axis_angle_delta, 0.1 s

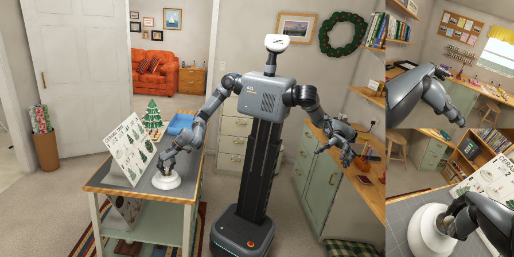R 594 -290 71, -2 -1 -100, 80 -61 -1, 21, tips 14 28 123, 25 66 124, 6 64 124, -14 61 121. L 369 419 339, 83 -33 -46, -46 -86 -22, 96, tips 17 13 122, 29 -106 123, 6 -107 125, -18 -107 121. Base. Camera 1453 450 836, -75 -51 -41, -58 81 5

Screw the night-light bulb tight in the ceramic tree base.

right position: 0.0 0.0 0.0; gripper: 3.6; thumb: 0.3 -0.8 0.0; index: 0.1 0.7 0.0; middle: 0.0 0.7 0.0; ring: -0.1 1.1 0.0
left position: 0.0 0.0 0.0
base: 0.0 0.0 0.0
